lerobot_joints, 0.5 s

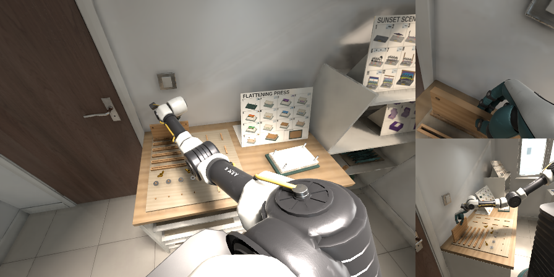R joints 51 8 43 0 -54 31, 703 -323 119, 13 22 -97, 86 -51 0, 8, tips 15 34 124, 24 56 126, 6 57 125, -10 40 65, -21 39 59. Torso joints 424. Base. Head -40 46. Camera 57 -56 707, 53 -44 -72, -64 -77 0
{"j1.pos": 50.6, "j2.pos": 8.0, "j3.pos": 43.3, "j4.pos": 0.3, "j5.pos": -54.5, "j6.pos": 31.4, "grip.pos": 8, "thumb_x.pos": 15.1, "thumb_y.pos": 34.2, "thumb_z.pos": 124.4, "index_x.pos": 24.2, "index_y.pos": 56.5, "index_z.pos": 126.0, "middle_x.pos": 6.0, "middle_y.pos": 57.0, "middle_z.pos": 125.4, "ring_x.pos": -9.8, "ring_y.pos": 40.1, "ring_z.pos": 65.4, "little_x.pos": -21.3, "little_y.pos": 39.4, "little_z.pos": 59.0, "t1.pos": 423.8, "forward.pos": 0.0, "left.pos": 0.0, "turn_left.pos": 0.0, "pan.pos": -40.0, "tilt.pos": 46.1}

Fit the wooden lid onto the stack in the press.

{"j1.pos": 50.3, "j2.pos": 8.1, "j3.pos": 47.6, "j4.pos": 0.4, "j5.pos": -58.5, "j6.pos": 31.4, "grip.pos": 0, "thumb_x.pos": 19.1, "thumb_y.pos": 65.2, "thumb_z.pos": 111.0, "index_x.pos": 20.4, "index_y.pos": 40.6, "index_z.pos": 118.7, "middle_x.pos": 4.8, "middle_y.pos": 43.0, "middle_z.pos": 118.0, "ring_x.pos": -9.7, "ring_y.pos": 40.0, "ring_z.pos": 59.4, "little_x.pos": -20.8, "little_y.pos": 39.4, "little_z.pos": 54.4, "t1.pos": 423.8, "forward.pos": 0.0, "left.pos": 0.1, "turn_left.pos": 0.0, "pan.pos": -40.0, "tilt.pos": 46.1}
